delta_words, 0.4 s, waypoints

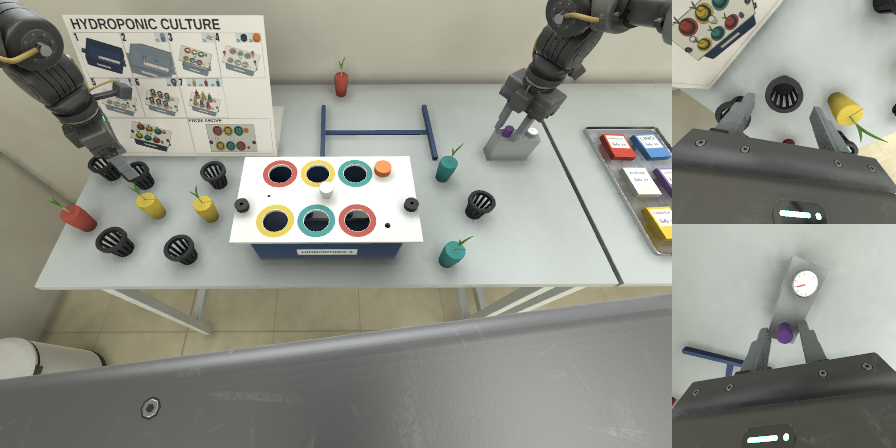R 410 509 543, 0 100 0, 55 0 -84, 38. L -469 510 446, 0 100 0, 58 0 -82, 75. Base. Camera 1445, 0 87 49, 100 0 0

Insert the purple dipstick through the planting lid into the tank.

R down 1 tipaway 0 close 38 L right 0 B500500500
